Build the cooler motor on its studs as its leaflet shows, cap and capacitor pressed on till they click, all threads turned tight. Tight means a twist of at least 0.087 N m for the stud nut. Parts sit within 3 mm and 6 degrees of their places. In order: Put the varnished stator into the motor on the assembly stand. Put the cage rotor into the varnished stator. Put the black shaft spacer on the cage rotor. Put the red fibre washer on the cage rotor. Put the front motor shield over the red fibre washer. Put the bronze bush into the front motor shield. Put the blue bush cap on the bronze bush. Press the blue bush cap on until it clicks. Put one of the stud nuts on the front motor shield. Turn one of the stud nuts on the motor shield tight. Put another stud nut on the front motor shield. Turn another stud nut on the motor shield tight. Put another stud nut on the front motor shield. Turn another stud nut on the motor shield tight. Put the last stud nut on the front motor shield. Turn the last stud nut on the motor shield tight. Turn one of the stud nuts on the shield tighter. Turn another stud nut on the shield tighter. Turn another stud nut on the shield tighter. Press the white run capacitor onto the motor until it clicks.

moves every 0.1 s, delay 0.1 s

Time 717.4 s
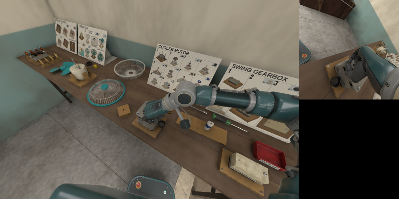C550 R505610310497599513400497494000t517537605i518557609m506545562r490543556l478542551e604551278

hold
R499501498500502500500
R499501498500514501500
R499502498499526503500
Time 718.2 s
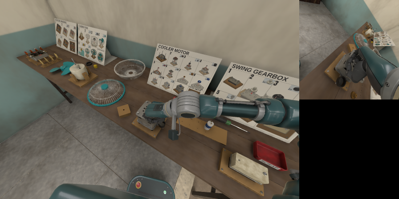C550 R505610310497599513407493535000t517537605i518557609m506545562r490543556l478542551e607551275

R499501498500502500500
hold
hold
R498502498t504517491i505480485
R498503499500498500500t501506498i501492496
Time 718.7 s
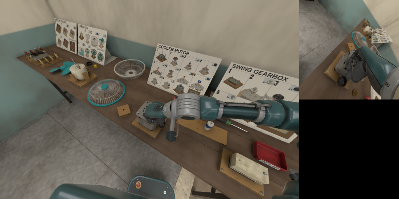C550 R505610310497599513409492542000t516537605i518557609m506545562r490543556l478542551e607552274

R498503499500495499500t500499500i500501500
R498503498500490498500
R499503498500480497500t500497500i500502500
R499502499501471496500t500497500i499503500
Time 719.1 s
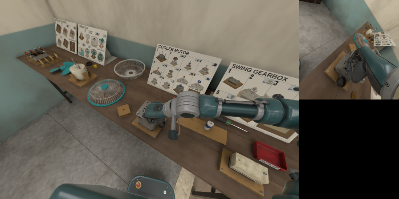C550 R505610310498599513405494531001t516536605i518558609m506545562r490543556l478542551e607551275

R499502500501467496500t500495501i499505500
R498501499501461496500t500498500i499505501e489514513
R498501498502455495500t501500500
R497501498502450494500t500502500i499503502
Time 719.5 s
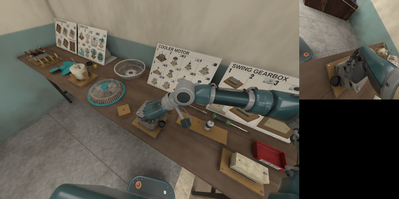C550 R505610310497599513402500480007t516532605i518562608m506545562r490543556l478542551e604550279

R497501498501446493500t500501500i499503502
R497501498501444493500e461503531
R498502498502444493500
R499502498502444493500i499502502e456494527
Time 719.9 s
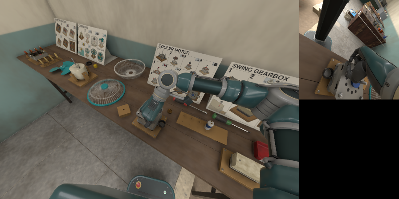C550 R505609309497599513444509417007t516533605i517564609m506545562r490543556l478542551e591554290

R498500497502444493500m500499502r500499501l500499501e455487524
R498499498501456494500i500499499
R498499498500477496500
Rm500500501r500500501l501500501
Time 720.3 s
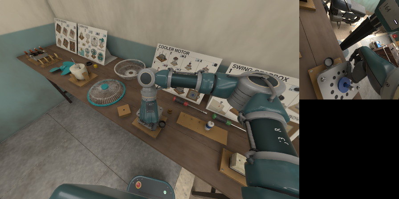C550 R505610309496599512510513401007t516533605i517565610m506544564r490542557l478541552e575551299

Rm500500501r500500501
Rr500500501
Rt501503501i501493499m500499510r500498508l501498507
Rm500499509
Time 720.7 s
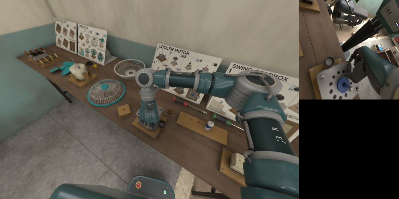C550 R505610308497599512512512402006t516533605i517564609m506544565r490542558l478541553e573551300

Rt501499501i500498499
Rt501503498i501495496m500501501r500500501l500500501
Rm500500499r500500499l500500499
Rt501505498i501494497m500500498r500500498l500500498
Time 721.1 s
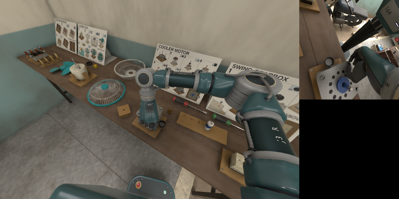C550 R505610308497599512512512402005t517533606i518563609m506543573r490540565l479539559e573550300

Ri501493497m500500498r500500498
Rt501505498m500500498r500501498
Rt501506498i502492496m500500498l500501499
Ri502491496r500501499
Rt501507497r500500499l500500499
Ri502490495m500500499r500500499
Rt501508497i502489495r500500499
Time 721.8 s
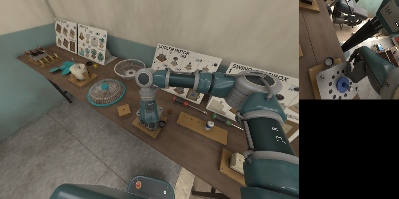C550 R505610308497599512512512402004t517534605i518563609m506543570r490541562l478540556e573551300

Rt501508496i502489494l501500499
Rt501509496i501488494m500500499r500500499
Ri501487493
Rt501510495i502487493l500501499
Ri503486493r500500499
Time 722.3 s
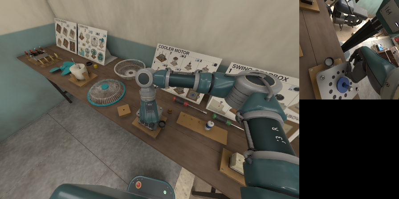C550 R505610309497599512512512402004t517534605i518563609m506543569r490541561l479540555e573551300

Rt502511494i503486492m500501499
Rt502512494i503485492
hold
Rt502513493i502484491m500500499r500501499l500500499
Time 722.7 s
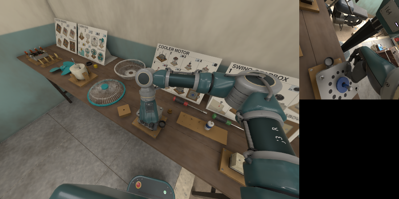C550 R505610308497599512512512402004t517534605i519563609m506544568r490541560l479540555e573551300

hold
Rt502514492i501483490
R499501500t503515492m500500499
Ri504482489r499500499
Rt504516491
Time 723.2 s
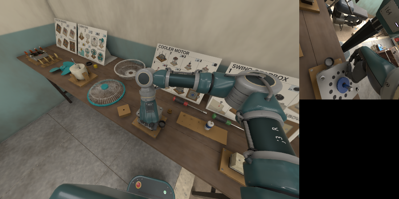C550 R505610309497599512513512402004t516534606i518563609m506544566r490542559l478540554e573551300

Rt504517491i504481489l500500499
Rt504517490i504481488m500500499
Rt504518490i504480488
Rt504518489i504480487r500501499
Rt504519489i504479487l501501500
Ri504479486m500500499l501501499
Rt504520488i504478486r500500499
hold
Rt505521487i505477485
hold
Rt505522486i505476484m500501499
Rr500501499
Rt504523485i505476483l500500499
Rt505523485i506475483
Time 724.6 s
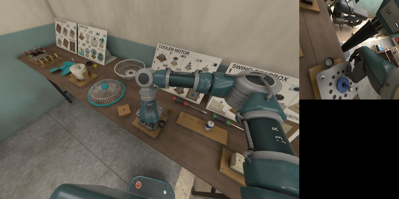C550 R505610309497599512513512402004t516535606i518563609m506545563r490543557l478541551e573551300

Rr500500499
Rm500500499
Rt505523484
hold
hold
hold
hold
hold
hold
Rt505523484
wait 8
R499501499501513502500
R499501498500525503500
R499501498499531504500e524501489
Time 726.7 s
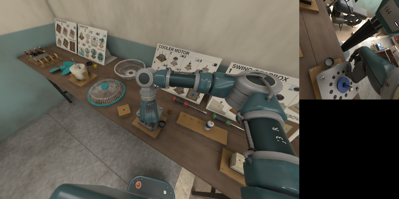C550 R505610309497599512506513401004t516535606i518563609m506545563r490543556l478541551e575551299

R499501499499529504500
R499501499500519502500t506524483
hold
Ri505477484
